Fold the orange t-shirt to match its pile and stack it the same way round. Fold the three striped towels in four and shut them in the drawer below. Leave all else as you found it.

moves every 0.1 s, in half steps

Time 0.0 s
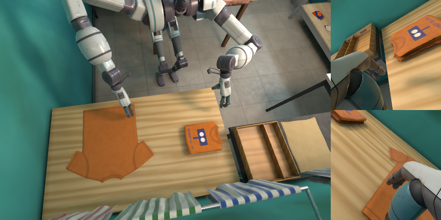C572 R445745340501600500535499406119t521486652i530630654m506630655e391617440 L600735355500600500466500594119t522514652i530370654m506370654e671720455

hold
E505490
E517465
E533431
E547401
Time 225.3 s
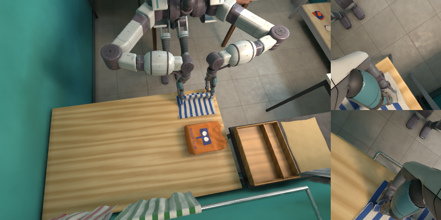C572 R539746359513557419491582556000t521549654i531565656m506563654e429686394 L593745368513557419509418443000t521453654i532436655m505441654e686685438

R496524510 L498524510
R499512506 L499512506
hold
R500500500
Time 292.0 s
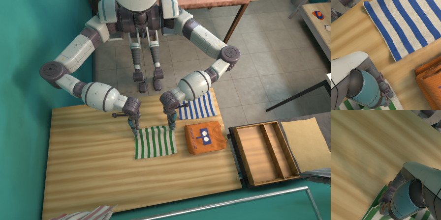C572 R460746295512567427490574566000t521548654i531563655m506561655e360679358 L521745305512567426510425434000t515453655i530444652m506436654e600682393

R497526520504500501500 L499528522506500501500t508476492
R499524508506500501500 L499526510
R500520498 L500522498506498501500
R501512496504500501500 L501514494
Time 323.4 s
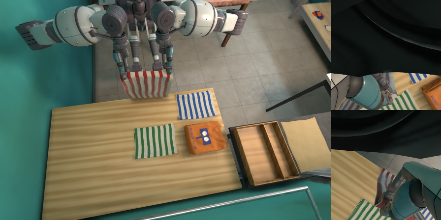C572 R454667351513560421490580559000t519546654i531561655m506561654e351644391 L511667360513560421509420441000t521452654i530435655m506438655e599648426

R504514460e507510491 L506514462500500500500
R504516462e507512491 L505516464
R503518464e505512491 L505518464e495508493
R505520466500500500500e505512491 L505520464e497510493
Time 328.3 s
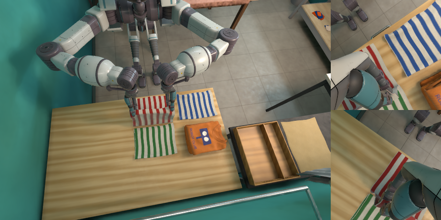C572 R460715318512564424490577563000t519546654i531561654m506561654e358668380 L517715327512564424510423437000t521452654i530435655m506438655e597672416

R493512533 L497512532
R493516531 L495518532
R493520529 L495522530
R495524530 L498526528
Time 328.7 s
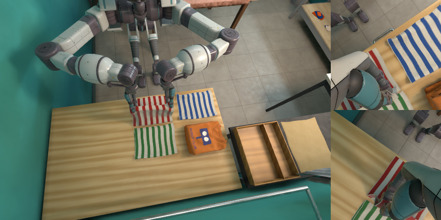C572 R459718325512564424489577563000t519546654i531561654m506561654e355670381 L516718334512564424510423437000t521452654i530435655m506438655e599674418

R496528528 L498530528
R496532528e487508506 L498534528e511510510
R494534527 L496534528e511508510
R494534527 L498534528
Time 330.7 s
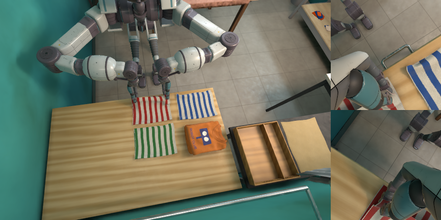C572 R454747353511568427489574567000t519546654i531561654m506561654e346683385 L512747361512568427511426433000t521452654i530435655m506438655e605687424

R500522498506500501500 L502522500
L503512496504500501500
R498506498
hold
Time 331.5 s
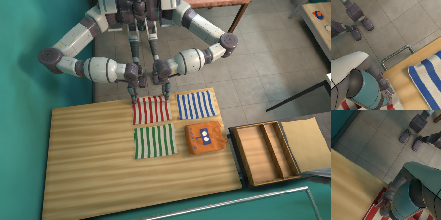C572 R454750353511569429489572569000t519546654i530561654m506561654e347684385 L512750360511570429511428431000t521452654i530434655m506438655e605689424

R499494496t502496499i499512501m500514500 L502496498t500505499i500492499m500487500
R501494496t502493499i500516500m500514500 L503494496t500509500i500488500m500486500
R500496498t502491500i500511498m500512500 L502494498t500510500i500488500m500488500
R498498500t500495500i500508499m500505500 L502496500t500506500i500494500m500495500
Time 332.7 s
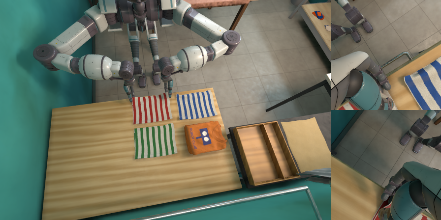C572 R447749356511569429489572568018t521538653i530577655m506577655e340683389 L517749366511569429511428431019t521462653i530423655m506423655e610688429

R478496515 L513496520
R479492515 L511492520
R481488515 L511488520
R483482516 L507482519
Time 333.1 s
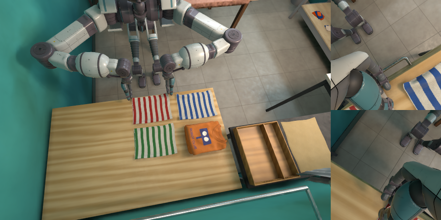C572 R443747359511569429489572568018t521538653i530577655m506577655e336683393 L519747370511569429511428431019t521462653i530423655m506423655e612688432

R490482513 L504482515
hold
hold
R500502498
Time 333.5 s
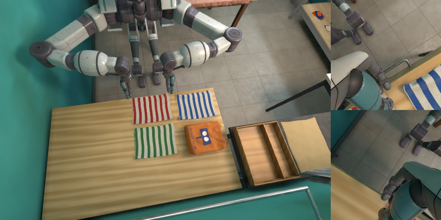C572 R442745360511569429489572568018t521538653i530577655m506577655e334682394 L519745371511569429511428431019t521462653i530423655m506423655e613687434

hold
Le500492500
R500496500
R500490500e498514502 L500502500e500492502
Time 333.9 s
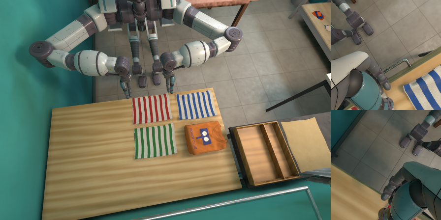C572 R442745360511569429489572568018t521538653i530577655m506577655e334682394 L519745371511569429511428431019t521462653i530423655m506423655e613686434

R500484500e497522504 Le499492504
R500480500e499518504
R500476500e499508504 Le499486504
R500472500e501500504 Le499484504
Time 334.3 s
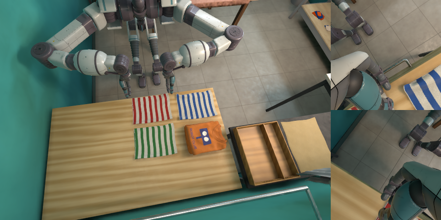C572 R442740360511570429489572569018t521538653i530577655m506577655e334685394 L519746371511569429511428431019t521462653i530423655m506423655e613684434

R500466500e501494506 Le497480506
R500462500e501490506 Le497478506
R500458500e503486507 Le497476506
R500456500e503484507 Le497476506
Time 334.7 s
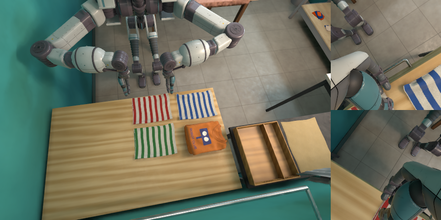C572 R442732360511570429489572569018t521538653i530577655m506577655e335683396 L519746371512569429511428431019t521462653i530423655m506423655e612679435

R502454500e503480507 L502502502e497472506
R502456500e503478507 Le497472506
R500454500e503476507 Le495472503
R500452500e503474507 L500500500e495474503
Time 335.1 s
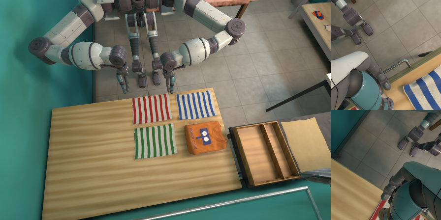C572 R442723360511569429489572569018t521538653i530577655m506577655e336679397 L519746371512569429511428431019t521462653i530423655m506423655e611674436

R500454500e503476507 Le495474503
R500458498e503478507 Le495474503
R500462498e503480507 Le495474503
R500462500e503480505 Le496476501
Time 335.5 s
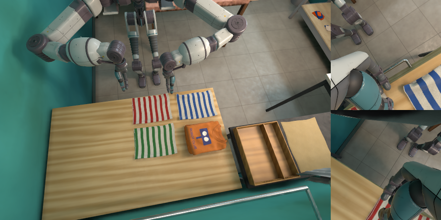C572 R442714360511569429489572569018t521538653i530577655m506577655e336674398 L519746371512569429511428431019t521462653i530423655m506423655e610668437

R500466502e503484505 L500498500e496478501
R500472502e503490505 Le498482502
R502476498e503492505 Le498484502
R502484500e504498503
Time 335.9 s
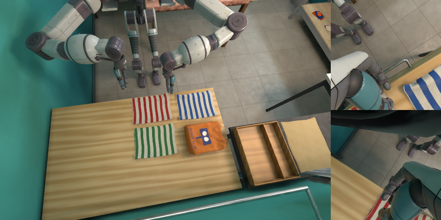C572 R442709360511569429489572569018t521538653i530577655m506577655e337671399 L519746371511570429511428431019t521462653i530423655m506423655e609665437

R500488500e504504503 L500498500
Re502512502
hold
hold
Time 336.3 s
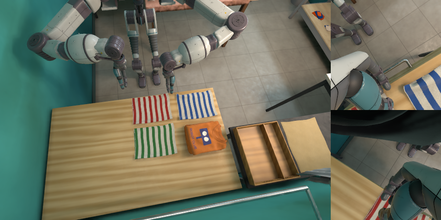C572 R442708360511570429489572569018t521538653i530577655m506577655e338673399 L519746371511570429511428431019t521462653i530423655m506423655e609664437

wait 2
E501503
E506521
E514552
E524584
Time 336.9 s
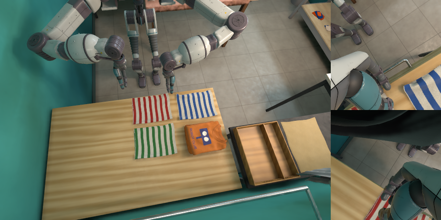C572 R442708360511569429489572568018t521538653i530577655m506577655e338673399 L519745371511570429511428431019t521462653i530423655m506423655e609664437

E529604
E529601
E521576
hold
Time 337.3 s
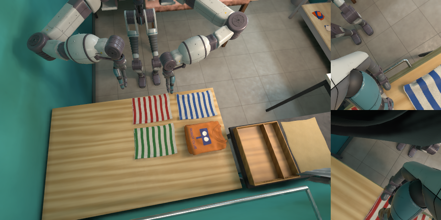C572 R442708360511569429489572568018t521538653i530577655m506577655e338673399 L519745371511570429511428431019t521462653i530423655m506423655e609664437

hold
hold
hold
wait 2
R504502501 L503498499
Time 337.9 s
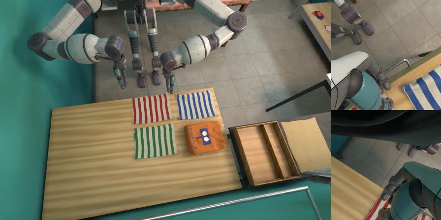C572 R442708360511569429489572568018t521538653i530577655m506577655e338673399 L519745371511570429511428431019t521462653i530423655m506423655e609664437

R515510507t500496501i500504500m500504500 L507488498503496503500t500504500i500496500m500496500
R529520513498500499500t500495501i500505500m500505500 L513478493506494506500t500507500i500493500m500493500
R545530522494500498500t500496500 L518466491512492510500t500510500i500490500m500490500
R556538528494500498500 L521458488515490513500t500509500i500491500m500491500
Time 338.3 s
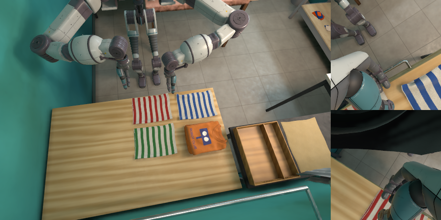C572 R447711363511568428489573567027t521534654i530581655m506582655e342675397 L521742370511573432516432429032t521468653i530416655m506416655e610662439

R560542529494500498500 L523456488515488513500m500494500
R561542527494500498500 L521460486515486513500t500503500
R561542527492498498500 L519466487515486511500e508482509
R560542529494498500500 L513468485514486510500t500501500e506484506
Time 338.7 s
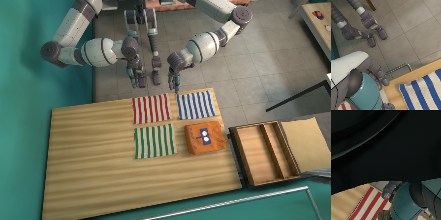C572 R459720368512565425490576564028t521534653i530582655m506582655e352682393 L525734369510581442528441424043t521474653i530410655m506410655e613658442

R560542529494500500500 L510470486512484510500e503486503
R560544529494500498500 L510474488509482511500
R561544527494500498500 L512472487509480511500
R561542527496500499500 L510474486510480509500
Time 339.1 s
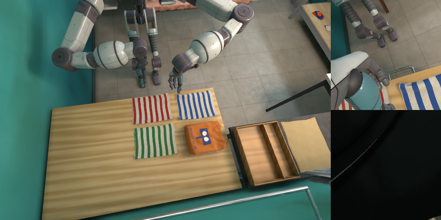C572 R471728374512562422490579561028t521534653i530582655m506582655e364689389 L528728366510585449542450424044t521474653i530410655m506410655e613656442

R560542529496500499500 L510472486510482509500
R560542529496498499500 L510474486510482509500
R560544531496498499500 L510476486510482509500
R561542532 L510476486508480509500
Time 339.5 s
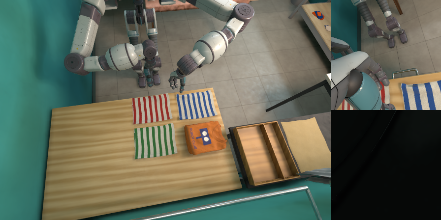C572 R483737379513559420490580559028t521534653i530582655m506582655e377696387 L530723364511589456555458427044t521474653i530410655m506410655e614656443

R560542529496500499500 L508478488508480509500
R561542527496500499500 L510478488510480509500
R561544527496500499500 L508478488510482509500
R559544525496500499500 L509480486510482509500e503492503
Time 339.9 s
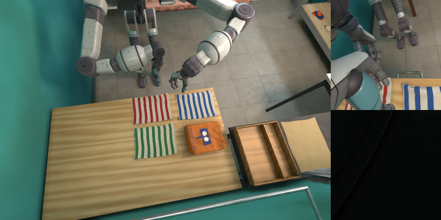C572 R496746385512557419491582557028t521534653i530582655m506582655e390703387 L531719362510593464566466433044t521474653i530410655m506410655e614655443

R557546524496498499500 L506482487508482509500
R558546522496498499500 L508484488508480509500
R557546518 L505484489510480509500
R559548514496500499500 L508486488509480511500
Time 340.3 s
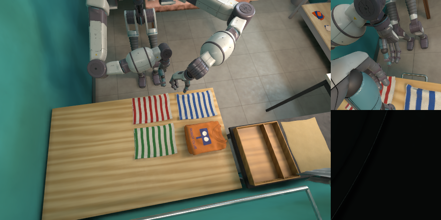C572 R507755389513555418491583554028t521534653i530582655m506582655e402709389 L533715360509595471577475441044t521474653i530410655m506410655e614654443

R555552511 L506488487509482511500
R556556509 L506490487510482509500
R553556506499498497500 L504492489510482509500
R551556505 L504494489508482509500
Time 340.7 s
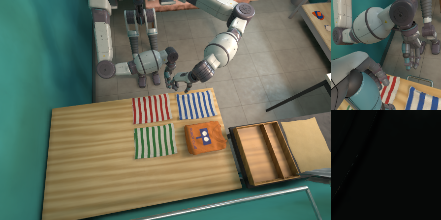C572 R519766391513554417492584553028t521534653i530582655m506582655e413714392 L534713358505598479585485450044t521474653i530410655m506410655e614655443

R541546502 L503496490506484508500
R531534501 L502496492505488506500
R515518500498500499500
R504508501
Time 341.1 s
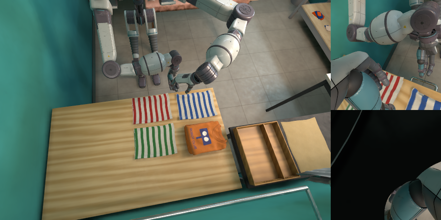C572 R525773391513553416492585552028t521534653i530582655m506582655e419717394 L534712356503598483590490457044t521474653i530410655m506410655e614656443

hold
hold
hold
R502504494
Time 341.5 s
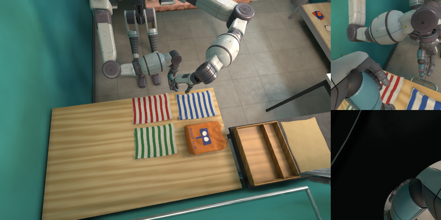C572 R525773391513553416492585552028t521534653i530582655m506582655e419717394 L534712356503598482590490457044t521474653i530410655m506410655e614656444

R504508489
R503512482
R503512478
R501514475
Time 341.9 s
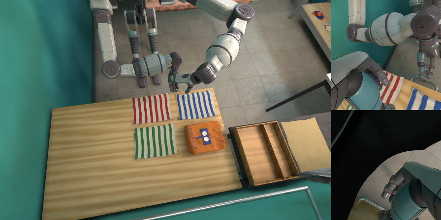C572 R526775388513553416492585552028t521534653i530582655m506582655e419717394 L534712356503598482590490457044t521474653i530410655m506410655e614656444

R503514476
R503516478
R503516478
R503512482
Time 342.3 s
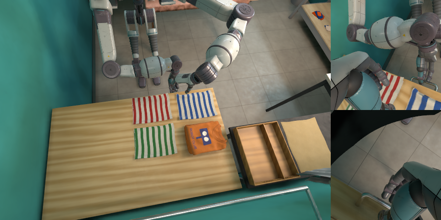C572 R526778383513553416492585552028t521534653i530582655m506582655e419717394 L534712356503598482590490457044t521474653i530410655m506410655e614656444

R502508486
R502504492
hold
hold
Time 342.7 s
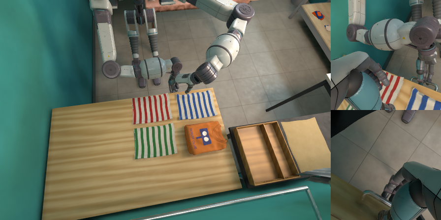C572 R527779381513553416492585552028t521534653i530582655m506582655e419717394 L534712356503598482590490457044t521474653i530410655m506410655e614656444

hold
Rt500504500i500495500m500496500
Rt500506500i500493500m500494500
Ri500493500
Rt500505500i500493500m500494500
